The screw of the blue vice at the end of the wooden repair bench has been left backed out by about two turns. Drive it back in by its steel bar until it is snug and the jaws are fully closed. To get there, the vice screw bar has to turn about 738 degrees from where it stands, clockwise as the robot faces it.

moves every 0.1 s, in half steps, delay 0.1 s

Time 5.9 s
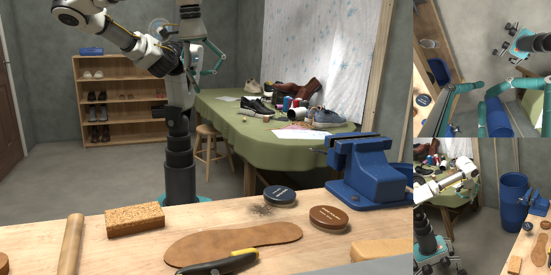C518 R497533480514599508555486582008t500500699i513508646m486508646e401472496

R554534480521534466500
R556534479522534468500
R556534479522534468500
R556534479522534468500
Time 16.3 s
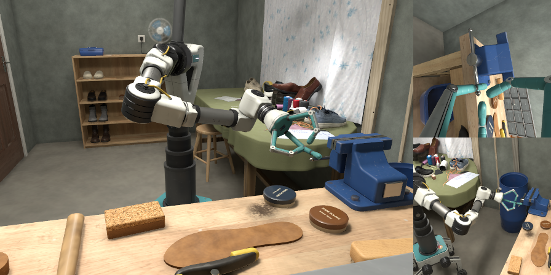C518 R575570436549535420453434442013t500507697i513507646m486508646e454538468

R502482514t500489504
R503472537t500489504
R496470570t500492503
R488474598
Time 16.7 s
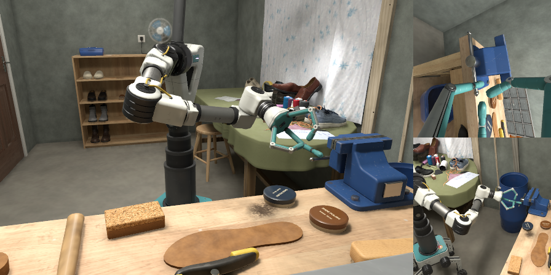C518 R575567440549535420453434442011t500495702i513507646m486508646e455538468

R482478614t500503499e530516503
R484484599t500505498
R490490564
R495494531
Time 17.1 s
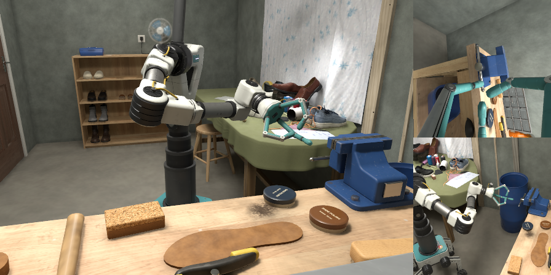C518 R573565456549535420453434442009t500499700i513507646m486508646e460541468

hold
hold
hold
hold
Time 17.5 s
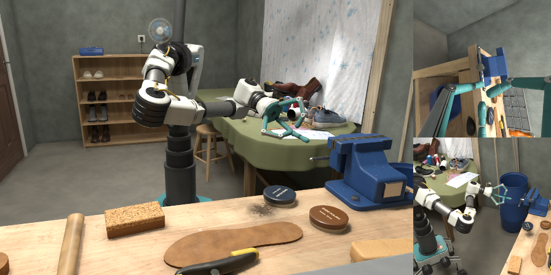C518 R573565457549535420453434442009t500500700i513507646m486508646e460541468

hold
hold
hold
hold
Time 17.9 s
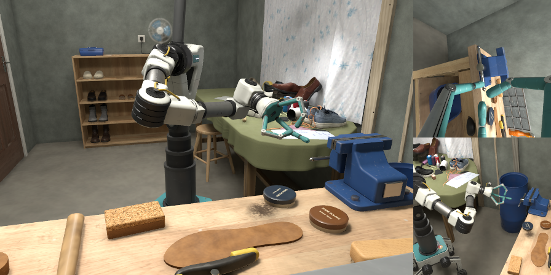C518 R573565457549535420453434442009t500500700i513507646m486508646e460541468

hold
hold
hold
hold
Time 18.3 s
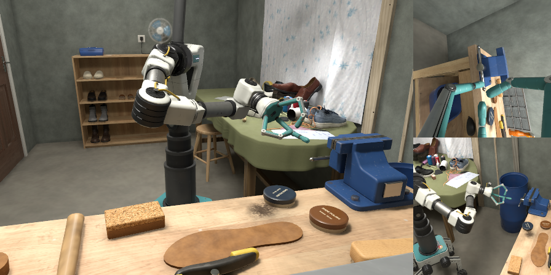C518 R573565457549535420453434442009t500500700i513507646m486508646e460541468

hold
hold
hold
hold
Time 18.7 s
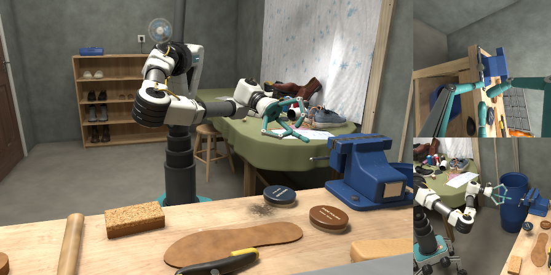C518 R573565457549535420453434442009t500500700i513507646m486508646e460541468

done
